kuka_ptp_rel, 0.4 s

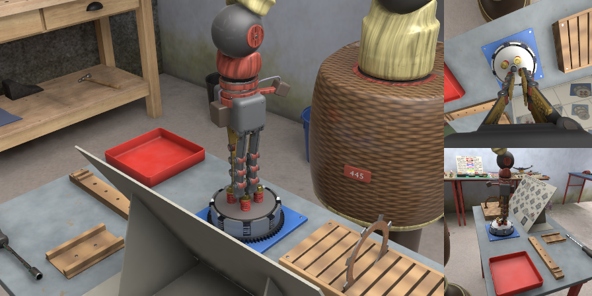R joints 14 11 35 105 0 29 13, 491 -111 104, 0 0 -100, 45 90 0, 16. Torso joints 269. Camera 1154 331 620, -71 -51 -49, -57 82 -3

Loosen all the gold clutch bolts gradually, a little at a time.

PTP_REL {A1 2.50, A2 0.10, A3 0.11, A4 -0.30, A5 0.47, A6 0.10, A7 43.87}
